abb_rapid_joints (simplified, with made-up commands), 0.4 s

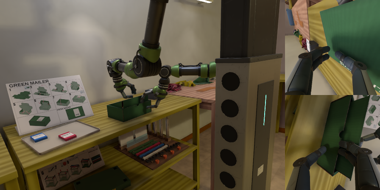R joints -37 -6 98 0 -79 -3, 455 65 75, 61 50 -62, 48 39 78, 31, tips 0 -25 145, 12 24 147, -12 22 147. L joints -3 15 81 8 -94 -78, 581 80 121, 12 -74 -67, -10 66 -74, 12, tips 0 15 145, 12 -15 147, -12 -15 147. Torso joints 754. Base. Camera -451 712 373, 80 -56 -21, -58 -81 -7
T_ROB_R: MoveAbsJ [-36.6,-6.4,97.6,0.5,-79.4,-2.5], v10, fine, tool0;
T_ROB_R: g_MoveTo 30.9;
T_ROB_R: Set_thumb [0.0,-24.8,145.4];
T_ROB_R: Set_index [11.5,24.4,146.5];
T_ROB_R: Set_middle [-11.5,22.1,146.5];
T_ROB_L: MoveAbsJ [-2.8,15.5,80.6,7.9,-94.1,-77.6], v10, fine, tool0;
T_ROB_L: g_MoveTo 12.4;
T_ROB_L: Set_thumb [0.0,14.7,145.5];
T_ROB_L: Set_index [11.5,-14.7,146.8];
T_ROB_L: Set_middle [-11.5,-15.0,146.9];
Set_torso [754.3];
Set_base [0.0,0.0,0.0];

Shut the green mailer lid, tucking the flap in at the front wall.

T_ROB_R: MoveAbsJ [-35.8,-12.8,104.3,0.4,-77.3,-1.7], v80, fine, tool0;
T_ROB_R: g_MoveTo 9.0;
T_ROB_R: Set_thumb [0.0,-12.1,143.3];
T_ROB_R: Set_index [11.5,13.1,145.5];
T_ROB_R: Set_middle [-11.5,11.2,145.3];
T_ROB_L: MoveAbsJ [-2.9,14.9,78.0,8.0,-91.0,-77.9], v50, fine, tool0;
T_ROB_L: g_MoveTo 17.2;
T_ROB_L: Set_thumb [0.0,19.7,147.2];
T_ROB_L: Set_index [11.5,-14.2,146.1];
T_ROB_L: Set_middle [-11.5,-14.6,146.2];
Set_base [-0.1,0.0,0.0];
